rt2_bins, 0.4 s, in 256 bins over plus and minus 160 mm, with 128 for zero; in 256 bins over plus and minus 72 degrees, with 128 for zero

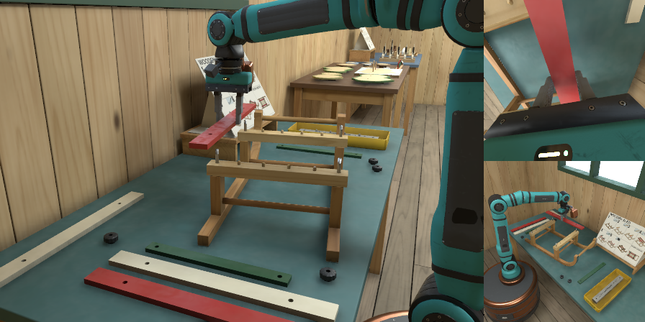R 610 -203 229, 1 1 -100, 100 3 1, 41. Camera 275 813 482, 27 -91 -33, -96 -28 0

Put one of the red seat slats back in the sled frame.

0 93 121 104 128 128 129 182
